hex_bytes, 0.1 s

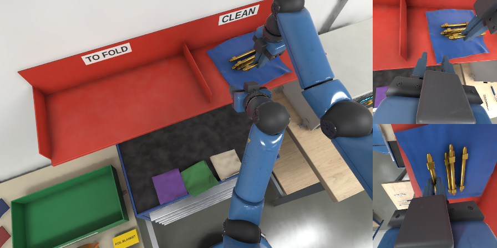R 239 601 532, -4 100 6, -47 -7 88, 10. L 156 583 408, -11 61 78, 99 1 13, 38. Base. Camera 991, -2 90 44, 100 2 0

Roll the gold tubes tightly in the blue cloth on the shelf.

8008008007FF7FF80FFF7800800800800800800988856800800
